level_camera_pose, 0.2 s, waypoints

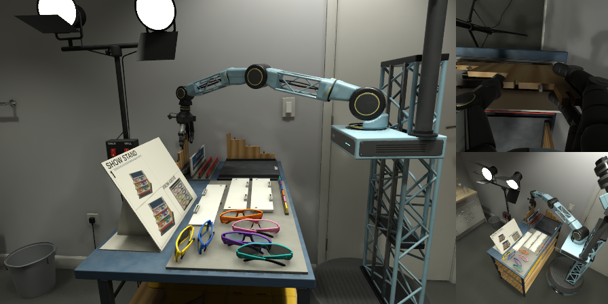R -269 294 1663, -9 100 1, 11 0 99, 107, tips 0 -60 177, 30 44 177, 0 71 177, -30 44 178. Base. Camera 452, -1 22 98, 100 3 0
R433574666491600501511500599107t500500500i500500500m500500500r500500500 B500500500

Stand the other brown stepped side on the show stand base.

R433567666491600501510500599093t500503499i500506500m500480501r500507500 B500500499
